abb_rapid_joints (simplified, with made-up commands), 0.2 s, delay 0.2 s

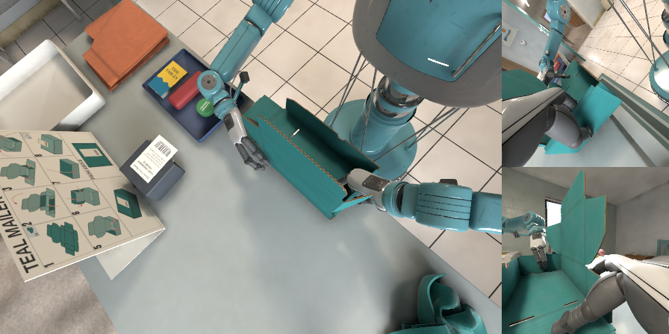R joints 32 26 -24 63 109 -68 -48, 486 -130 829, -28 73 -62, 72 59 37, 96, tips 27 -12 123, 21 98 126, 4 106 125. L joints 46 42 -59 107 68 -59 -45, 434 113 830, 21 3 -98, 1 100 3, 3, tips 12 -40 122, 18 -58 123, 4 -59 124. Torso joints 310. Base. Camera 621 91 1463, -10 -32 -94, -71 69 -15
T_ROB_R: MoveAbsJ [32.3,25.7,-24.1,63.2,109.3,-68.0,-48.2], v10, fine, tool0;
T_ROB_R: g_MoveTo 96.0;
T_ROB_R: Set_thumb [27.1,-12.1,123.1];
T_ROB_R: Set_index [21.1,98.5,126.5];
T_ROB_R: Set_middle [4.3,106.2,124.9];
T_ROB_L: MoveAbsJ [45.8,41.6,-59.1,106.7,68.1,-58.8,-44.8], v10, fine, tool0;
T_ROB_L: g_MoveTo 3.3;
T_ROB_L: Set_thumb [12.2,-39.9,121.6];
T_ROB_L: Set_index [18.1,-58.0,122.7];
T_ROB_L: Set_middle [4.5,-58.5,123.9];
Set_torso [310.1];
Set_base [0.0,0.0,0.0];

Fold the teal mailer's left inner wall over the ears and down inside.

T_ROB_R: MoveAbsJ [30.5,24.2,-22.9,61.7,110.3,-67.8,-53.3], v50, fine, tool0;
T_ROB_R: g_MoveTo 95.7;
T_ROB_R: Set_thumb [6.1,-13.2,121.0];
T_ROB_R: Set_index [21.1,105.0,124.5];
T_ROB_R: Set_middle [4.3,106.4,124.9];
T_ROB_L: MoveAbsJ [45.9,41.6,-59.1,106.3,68.1,-59.0,-45.0], v20, fine, tool0;
T_ROB_L: g_MoveTo 0.0;
T_ROB_L: Set_thumb [15.1,-62.3,111.0];
T_ROB_L: Set_index [19.6,-40.7,114.9];
T_ROB_L: Set_middle [4.8,-50.4,120.7];
Set_base [-0.2,-0.2,0.0];
